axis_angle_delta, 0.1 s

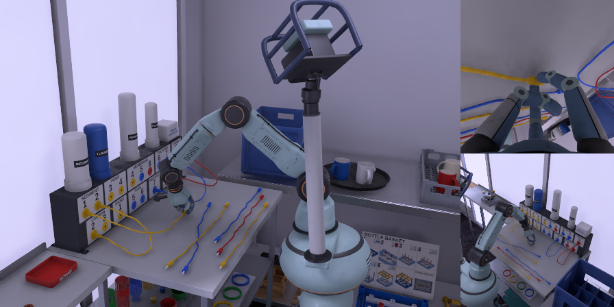R 499 -12 30, -2 -47 -88, -2 -88 47, 19, tips 0 28 103, 12 1 145, -12 1 145. Base. Camera -283 1545 889, 33 -88 -33, -93 -36 2

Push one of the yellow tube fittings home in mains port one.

position: 1.1 2.0 2.5; rotation: -0.01 0.29 0.96 10.5; gripper: 0.4; thumb: 0.0 0.0 -0.1; index: -2.0 -0.3 -1.1; middle: 2.0 -0.3 -1.1
base: 0.0 0.0 0.0
